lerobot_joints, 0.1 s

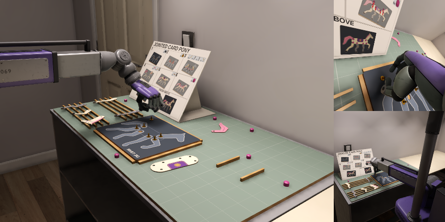R joints -18 87 135 -34 -69 67, 728 128 51, 0 0 -100, 75 -66 0, 4, tips 18 31 104, 18 64 105, 6 36 87, -9 32 78, -19 32 70. Torso joints 697. Base. Camera 326 -932 452, 38 86 -33, 91 -41 0
{"j1.pos": -18.0, "j2.pos": 86.7, "j3.pos": 134.9, "j4.pos": -33.6, "j5.pos": -69.3, "j6.pos": 66.7, "grip.pos": 4, "thumb_x.pos": 17.6, "thumb_y.pos": 31.3, "thumb_z.pos": 103.6, "index_x.pos": 18.3, "index_y.pos": 64.2, "index_z.pos": 104.9, "middle_x.pos": 6.4, "middle_y.pos": 36.2, "middle_z.pos": 86.7, "ring_x.pos": -9.0, "ring_y.pos": 31.5, "ring_z.pos": 77.9, "little_x.pos": -18.7, "little_y.pos": 31.8, "little_z.pos": 70.4, "t1.pos": 697.5, "forward.pos": 0.0, "left.pos": 0.0, "turn_left.pos": 0.0}

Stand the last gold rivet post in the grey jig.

{"j1.pos": -18.0, "j2.pos": 85.9, "j3.pos": 135.8, "j4.pos": -33.8, "j5.pos": -68.6, "j6.pos": 67.2, "grip.pos": 5, "thumb_x.pos": 17.6, "thumb_y.pos": 30.7, "thumb_z.pos": 103.8, "index_x.pos": 18.1, "index_y.pos": 64.9, "index_z.pos": 105.4, "middle_x.pos": 6.3, "middle_y.pos": 36.4, "middle_z.pos": 87.0, "ring_x.pos": -9.3, "ring_y.pos": 31.6, "ring_z.pos": 77.7, "little_x.pos": -18.3, "little_y.pos": 32.0, "little_z.pos": 71.2, "t1.pos": 697.4, "forward.pos": -0.2, "left.pos": 0.2, "turn_left.pos": 0.0}
